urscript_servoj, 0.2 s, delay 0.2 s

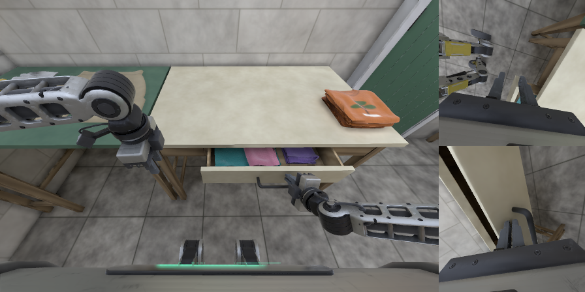R joints 44 69 -107 123 -30 -55 27, 361 -263 727, 78 7 -62, -62 8 -78, 4. L joints 86 54 -90 131 85 -89 -8, 322 174 896, 0 0 -100, 100 8 0, 30. Torso joints 373. Base. Head 0 52. Camera 114 0 1239, 62 0 -79, 0 -100 0
servoj([0.7604, 1.2115, -1.8675, 2.1493, -0.5276, -0.9630, 0.4783]) # right
rq_move(245) # right
servoj([1.4938, 0.9367, -1.5767, 2.2924, 1.4920, -1.5531, -0.1337]) # left
rq_move(185) # left
set_torso([0.373])
set_base([0.000, 0.000, 0.0000])
set_head([0.0013, 0.9072])

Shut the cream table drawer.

servoj([0.8387, 1.1428, -1.8076, 2.0281, -0.3878, -0.8671, 0.4142]) # right
rq_move(238) # right
servoj([1.4935, 0.9356, -1.5766, 2.2890, 1.4932, -1.5532, -0.1358]) # left
set_base([0.000, 0.000, -0.0004])
